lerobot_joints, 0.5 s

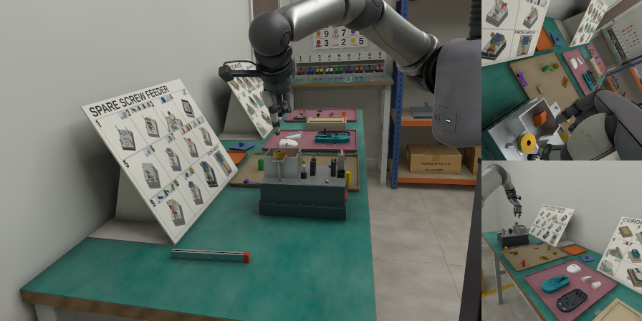R joints 128 -16 41 54 -41 -109 142, 492 34 190, -8 3 -100, -19 -98 -2, 20, tips 12 17 104, 13 62 106, 6 37 62, -9 34 55. Torso joints 689. Base. Camera 614 802 369, -6 -95 -30, -99 8 -6
{"j1.pos": 128.1, "j2.pos": -15.8, "j3.pos": 40.6, "j4.pos": 54.0, "j5.pos": -40.9, "j6.pos": -109.0, "j7.pos": 141.5, "grip.pos": 24, "thumb_x.pos": 12.1, "thumb_y.pos": 17.0, "thumb_z.pos": 104.4, "index_x.pos": 12.6, "index_y.pos": 61.7, "index_z.pos": 105.5, "middle_x.pos": 5.5, "middle_y.pos": 36.8, "middle_z.pos": 62.0, "ring_x.pos": -8.6, "ring_y.pos": 33.8, "ring_z.pos": 55.0, "t1.pos": 688.9, "forward.pos": 0.0, "left.pos": 0.0, "turn_left.pos": 0.0}

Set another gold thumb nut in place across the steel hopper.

{"j1.pos": 130.7, "j2.pos": -6.6, "j3.pos": 39.3, "j4.pos": 62.6, "j5.pos": -39.9, "j6.pos": -104.1, "j7.pos": 112.5, "grip.pos": 24, "thumb_x.pos": 12.3, "thumb_y.pos": 17.1, "thumb_z.pos": 104.5, "index_x.pos": 12.5, "index_y.pos": 61.5, "index_z.pos": 105.5, "middle_x.pos": 5.1, "middle_y.pos": 36.5, "middle_z.pos": 62.3, "ring_x.pos": -8.6, "ring_y.pos": 34.1, "ring_z.pos": 54.7, "t1.pos": 689.1, "forward.pos": 0.0, "left.pos": 0.0, "turn_left.pos": 0.0}
